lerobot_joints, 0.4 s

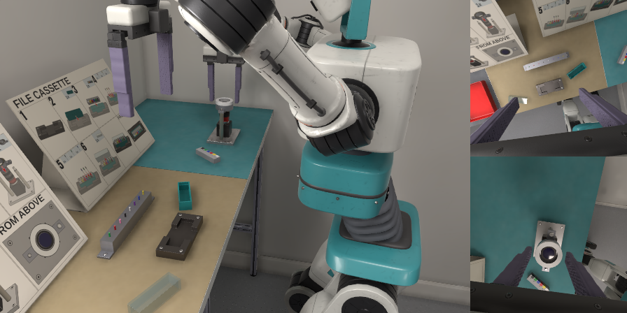R joints 98 53 -83 99 -83 102 -52, 464 -275 1000, 0 0 -100, -99 -16 0, 72. L joints -29 135 56 96 131 -101 42, 399 267 1169, 0 0 -100, 0 -100 0, 128. Torso joints 339. Base. Camera 0 879 1404, 31 -84 -44, -94 -35 2
{"right_j1.pos": 97.9, "right_j2.pos": 53.1, "right_j3.pos": -83.1, "right_j4.pos": 99.3, "right_j5.pos": -83.0, "right_j6.pos": 102.1, "right_j7.pos": -51.8, "right_grip.pos": 56, "left_j1.pos": -28.7, "left_j2.pos": 134.7, "left_j3.pos": 56.1, "left_j4.pos": 95.7, "left_j5.pos": 130.6, "left_j6.pos": -100.7, "left_j7.pos": 41.6, "left_grip.pos": 100, "t1.pos": 338.6, "forward.pos": 0.0, "left.pos": 0.0, "turn_left.pos": 0.0}

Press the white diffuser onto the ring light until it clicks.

{"right_j1.pos": 106.2, "right_j2.pos": 55.4, "right_j3.pos": -83.8, "right_j4.pos": 103.6, "right_j5.pos": -75.9, "right_j6.pos": 106.6, "right_j7.pos": -48.3, "right_grip.pos": 87, "left_j1.pos": -28.8, "left_j2.pos": 134.5, "left_j3.pos": 55.9, "left_j4.pos": 96.3, "left_j5.pos": 130.4, "left_j6.pos": -100.3, "left_j7.pos": 41.8, "left_grip.pos": 100, "t1.pos": 341.6, "forward.pos": 0.1, "left.pos": 0.0, "turn_left.pos": 0.0}
